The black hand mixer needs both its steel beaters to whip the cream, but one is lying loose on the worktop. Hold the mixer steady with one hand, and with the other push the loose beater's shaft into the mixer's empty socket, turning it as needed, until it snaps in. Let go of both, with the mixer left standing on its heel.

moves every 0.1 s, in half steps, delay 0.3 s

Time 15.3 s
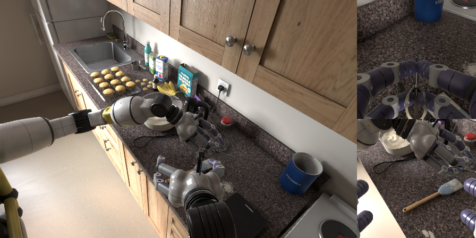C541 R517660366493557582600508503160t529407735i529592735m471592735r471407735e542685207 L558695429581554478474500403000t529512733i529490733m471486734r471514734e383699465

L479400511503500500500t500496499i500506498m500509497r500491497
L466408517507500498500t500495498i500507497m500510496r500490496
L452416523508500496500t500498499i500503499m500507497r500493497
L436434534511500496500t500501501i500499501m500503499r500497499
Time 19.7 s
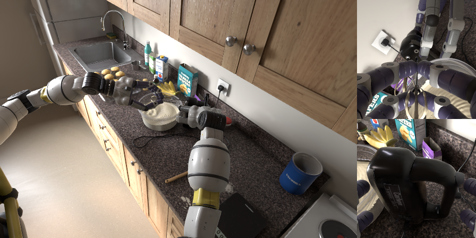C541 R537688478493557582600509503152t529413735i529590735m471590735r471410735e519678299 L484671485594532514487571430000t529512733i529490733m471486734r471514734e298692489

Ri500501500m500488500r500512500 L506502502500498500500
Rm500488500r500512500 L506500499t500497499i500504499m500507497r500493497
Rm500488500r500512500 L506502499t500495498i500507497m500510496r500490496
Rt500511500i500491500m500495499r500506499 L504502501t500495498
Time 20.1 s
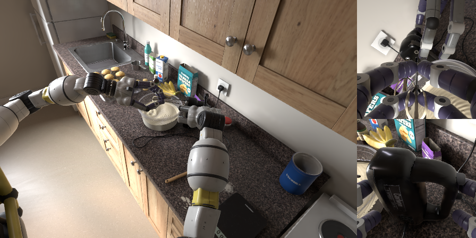C541 R537688478494557582600508502142t529414735i529582734m471575735r471425735e519679300 L485672486594532515487571430000t529513733i529489733m471486734r471514734e300693489

R500500500t500524500i500474500m500482498r500518498 Lt500501500i500499500m500503499r500497499
Rt500516500i500491500m500497500r500503500 Li500499501
Rt500509500i500490500m500493500r500507500
Rt500518500i500474500m500484498r500516498 Lt500498500i500502500m500505498r500495498
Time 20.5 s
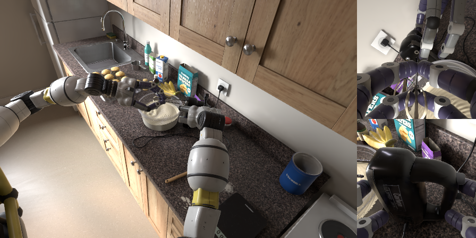C541 R537688478494557582600508502138t529416735i529580735m471563734r471438734e519679299 L487672486594532515487571430000t529512733i529490732m471486734r471514734e301693489

Rt500528499i500458497m500469493r500531493 Lt500495499i500506498m500509497r500491497
Ri500457496m500473493r500527493 Lt500495498i500507497m500510496r500490496
Rt500534497i500450494m500480495r500520495 Lt500498499i500503498m500506497r500493497
R500498500500500500500t500533497i500452494m500491498r500513497 Lt500501500i500499500m500503499r500497499
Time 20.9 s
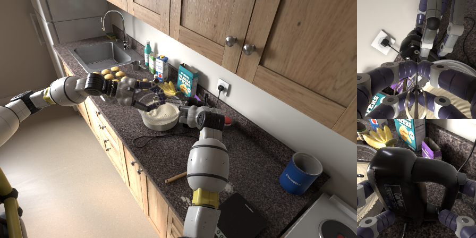C541 R537688478494557582600508502135t529420734i529580735m471546733r471454733e519679299 L486672486594532515487571430000t529513733i529489733m471486734r471514734e301693489

Ri500453495m500496500r500505500
L506498499m500503499
L510498497t500499499i500502499m500505498r500495498
L511500496t500496498i500506497m500509496r500491496
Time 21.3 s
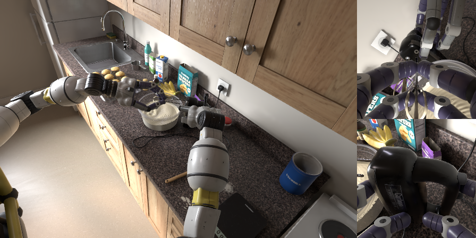C541 R537688478494557582600507502133t529422734i529581734m471522726r471478727e519678300 L486672485594532515487571430000t529513733i529489733m471486734r471514734e301693489

Rt500531498i500454495m500501501r500499500 L511500496t500495498i500507497m500510496r500490496
L511500496500498500500t500497499i500504499m500507497r500493497
Rt500530498i500456496m500502501r500498501 L512500497t500501501i500499501m500503499r500497499
L511498499
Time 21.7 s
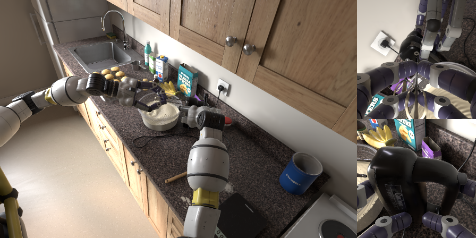C541 R537688478494557582600507502133t529422734i529581734m471522727r471479727e519678300 L488672485594532515487571430000t529512733i529490732m471486734r471514734e303694489

L511500499
L512500497t500498499i500503499m500505498r500494498
L512500497t500495498i500507497m500509496r500490496
Ri500455496r500500499 L511500499i500507497m500510496
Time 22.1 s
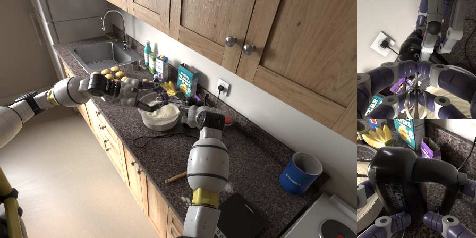C541 R537688478494557582600508502133t529422734i529581734m471523728r471477728e519678300 L491672485593532516488571430000t529513734i529489733m471486734r471514734e306695489

L511500499t500498499i500502499m500506498r500494498
L510500497t500501500i500499500m500503499r500497499
Ri499454495m500499499 L507500498
Re497508500
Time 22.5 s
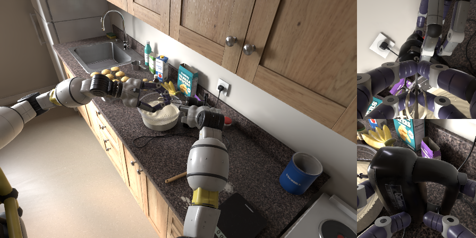C541 R537688478495557582600507501133t529422734i529581734m471523728r471478727e519678300 L493672484593532516488571430000t529512733i529490733m471487734r471514734e309695489

Lt500497499i500504499m500506498r500493498
Lt500495498i500507497m500510496r500490496
Lt500495498
L504500498t500499500i500501500m500504499r500496499
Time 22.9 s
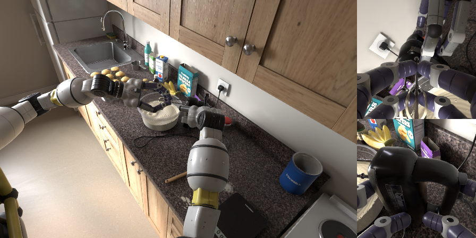C541 R537688478494557582600508501133t529423734i529581734m471522727r471478727e519679300 L494672484593532516488571430000t529513733i529489733m471486734r471514734e311695489

R494498501 L508500496t500501501i500499501m500503499r500497499
R493498502 L512500497
R492500501 L512500497m500503499
R490500503t501527498i499454496m500501501r500499501 L512500497t500497499i500503499m500506498r500494498
R490498503 L510500497t500495497i500507496m500510496r500490496
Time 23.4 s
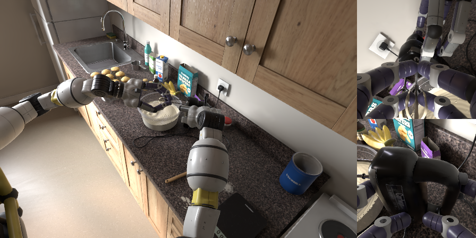C541 R537688478495557582600508501133t529424734i529582734m471522727r471478727e519679300 L495672484593532516488571430000t529513734i529489733m471486734r471514734e311696489

R490498503t501525498i499454496m500502501r500498501 L512500497
R488498503t500524499i499456497m500503501 L512500497t500500499i500501500m500504499r500496499
Rt500522499i499457497m500505501r500496502 L514500495t500501500i500499500m500502499r500497499
R485498503t500520500i499458498m500505502r500495502 L515500497i500499500
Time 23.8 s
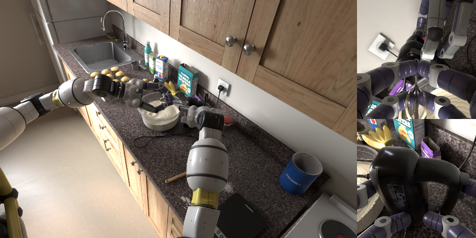C541 R537688478495557582600508501133t529425734i529584734m471523728r471477727e519679300 L496672483593533517488571430000t529512733i529490733m471487734r471514734e313696489

Rt500517499i499459498m500505501r500495502 L517500495t500499500i500501500m500503499r500496499
R483498505t500515499i499459498m500504501r500495501 L517500495t500496499i500505499m500508498r500492498
Ri499459498 L517500495t500495498i500507497m500510497r500490497
R482498506t500513500i499459499m500502501r500498501 L517500495t500496499i500505498m500508498r500492498
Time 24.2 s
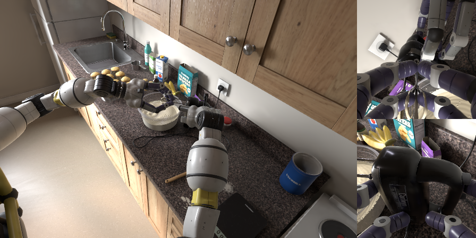C541 R536688477495557582600509501133t530428734i529587734m471528730r471475728e519679300 L498672484593533517488571430000t529513733i529489733m471486733r471514733e315696489

R481498505 L518500494t500500501i500499501m500503500r500498500
Rt500515499i500459499m500502500r500495501 Li500499501
R481500505t500514499m500502500r500495501
L511500496t500499499i500501499m500504499r500497499
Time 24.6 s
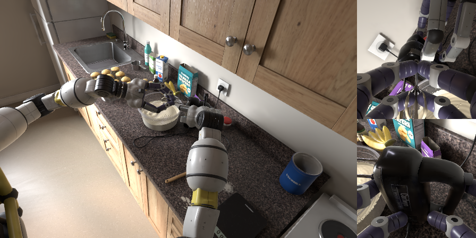C541 R536688478495557582600509500134t530430734i529589733m471532730r471471729e519679300 L499672483593533517488571430000t529512733i529490733m471486733r471513733e316696489

Rt500514499r500499501 Lt500496498i500505498m500508498r500493498
Lt500495498i500507497m500510497r500490497
R486498505t500515499i500457499m500499500r500501500 Lt500497499i500504498m500507498r500493498
R489498504 L507502495t500501500i500499500m500503500r500497500
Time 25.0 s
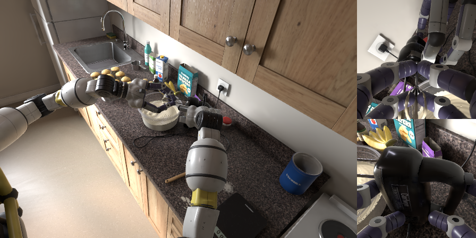C541 R535688478495557582600508500134t530431734i529590733m471533731r471467730e519680300 L500672483593533517488571430000t529512734i529489733m471486733r471514733e317696489

R490498503 L501502496
R493498502 L498502499m500503499
R498500503 L496500499t500498499i500503499m500506498r500494498
R502500501 L494500501t500495498i500507497m500510496r500490496
R503498500t500518499i500457499m500498499r500504499 L493498499i500507497
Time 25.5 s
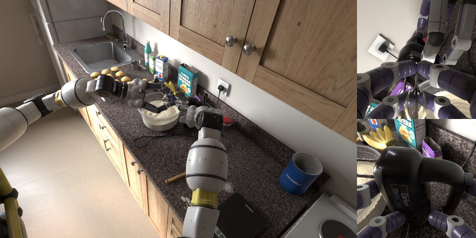C541 R535688478494557582600508501133t529430734i529589733m471533730r471467730e519679300 L499672483593533517488571430000t529513734i529489733m471486734r471514734e317696489

R506498499t500522498i500454498m500494498r500508498 L492498501i500505498m500508497r500491497
R507498498t500527498i500451497m500490497r500512497 L492498501t500500501i500500501m500503499r500496499
R510498497t500529497i500451496m500491497r500511497 L490498503i500500501
Rt500528497r500508498 L489498501i500501500
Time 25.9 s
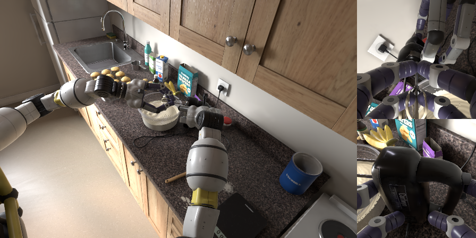C541 R536688478494557582600507502133t529427734i529586734m471532730r471466730e519679300 L498672483593532516488571430000t529512733i529490733m471487734r471514734e315696489

R510500497t500528497i500453496m500499500 Lt500499499i500502499m500504498r500495498
Rt501527498i500456497m500502501r500499500 Lt500496498i500506497m500509496r500491496
Rt501527498i500458497m500504502r500498501 Lt500495497i500508496m500511495r500488495
Ri499459497r500497501 Lt500499499i500501499m500505498r500494497
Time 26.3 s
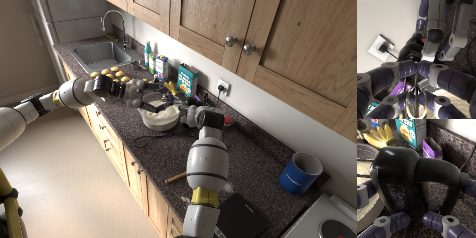C541 R536688478494558581600507503133t529425734i529584734m471522727r471477728e519679300 L497672483594532515488571430000t529512734i529489734m471486735r471515735e313696489

Rt500523499i500465499r500498501 Lt500501500m500504498r500495498
Rt500510500i500485501m500499500r500499500 L499500502t500504501i500496501m500500499r500500499
R504498498t500499500i500501500m500499499 L504500501t500513501i500486501m500489499r500510499
Rt500498500i500503500m500501499r500498500 Lt500520501i500478501m500481500r500518499
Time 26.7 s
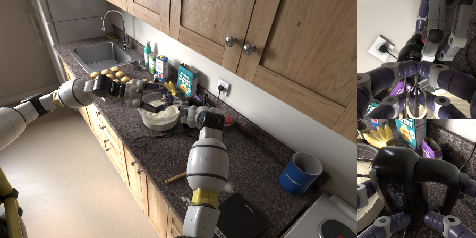C541 R536688478494557582600507503133t530424734i529583734m471525729r471476728e519679300 L497672483594531515488571430000t529512733i529489733m471486735r471515735e313696489

R501498498t500496500i500504500m500504500r500496500 Lt500517500i500480501m500480501r500519500
Rt500487500i500514500m500527504r500473504 L500498500m500483501
Rt500475499i500523500m500553506r500447506 Lt500503500m500491500
Rt500480499i500516500m500554505r500446505 Lm500499500r500501500
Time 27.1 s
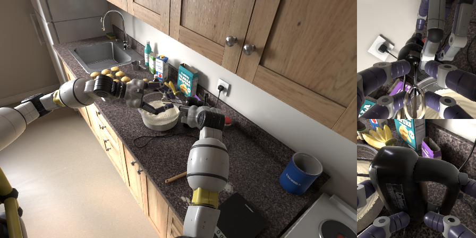C541 R537688478494557582600507502139t529421734i529585734m471525728r471474728e519679300 L498672483593532516488571430030t529529735i529473734m471474734r471527734e314696489

R500502500t500495500i500504500m500537502r500463502
Rt500507501i500494500m500517500r500483500 Lm500503500
Rt500511501i500492500
Rt500509500i500491500
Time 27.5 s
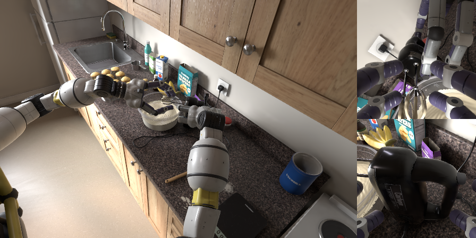C541 R537688478494557582600508502183t529397734i529605735m471579735r471421735e519679300 L498672483593532516488571430043t529535734i529465735m471463734r471535734e314696489

Rt500505500i500491500
Ri500493500r500499500
Rm500501500
hold
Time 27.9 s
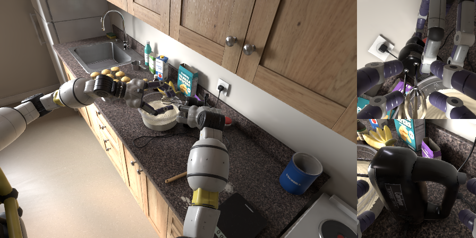C541 R537688478494557582600508502160t529409735i529595735m471589735r471411735e519679300 L498672483593532516488571430044t529535735i529465735m471465734r471535734e314696489

R501490486 L495490491
R502476468t500497500i500502500m500504500r500496500 L486476479
R505460445 L476456466499500502500
R505448428 L467442461493500502500
R506440418 L462432470486500505500
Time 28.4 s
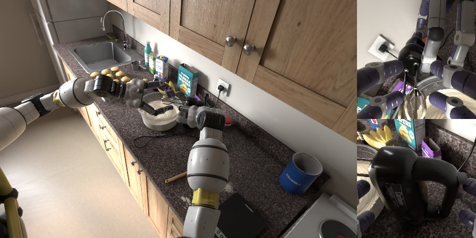C541 R537688477494557582600508502155t529410735i529590735m471589735r471411735e520679299 L497671483593532516488571430044t529535735i529465735m471465734r471535734e314696489

R507432417i500501500e533490445 L459424481478502506500
R506430421 L459420491472502506500
R504436430 L462430496474502507500
R505442438 L467438500477500507500
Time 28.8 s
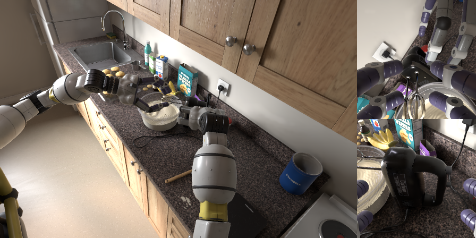C541 R538677462496556582600507501159t529408735i529592735m471593735r471407735e528678287 L490660475593533515488567427044t529535735i529465735m471465734r471535734e313691490

R505448445 L471446498479500507500
R503460457 L477456497483500505500
R502470468 L483466499488502503500
R502482481 L490480500492500501500
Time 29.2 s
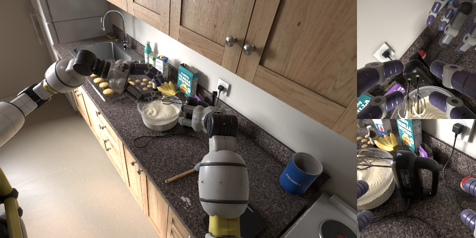C541 R539663446495556583600507501160t529407735i529592735m471593735r471407735e534675276 L482645474592539507485551416044t529535735i529465735m471465734r471535734e313682492

hold
R500500500 L502500501500500500500
hold
hold
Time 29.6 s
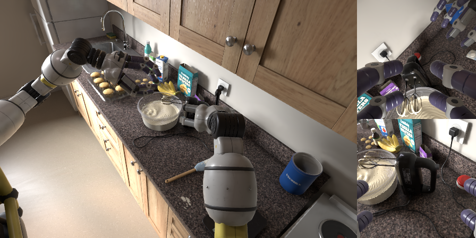C541 R540656439495557582600507502160t529407735i529592735m471593735r471407735e536672271 L478637473591542503484542411044t529535735i529465735m471465734r471535734e314678493

hold
L500500500
hold
hold
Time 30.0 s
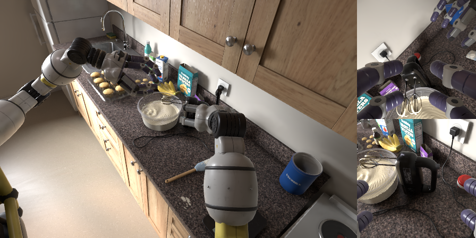C541 R540656439494557582600508502160t529407735i529592735m471593735r471407735e536672271 L478637473591542503484542411044t529535735i529465735m471465734r471535734e314678493

hold
hold
hold
hold
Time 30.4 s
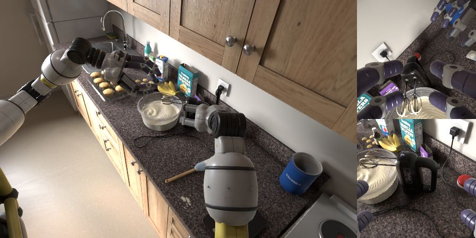C541 R540656439494557582600508502160t529407735i529592735m471593735r471407735e536672271 L478637473591542503484542411044t529535735i529465735m471465734r471535734e314678493

hold
hold
hold
hold
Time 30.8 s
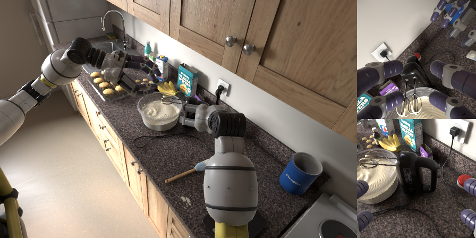C541 R540656439494557582600508502160t529407735i529592735m471593735r471407735e536672271 L478637473591542503484542411044t529535735i529465735m471465734r471535734e314678493

done
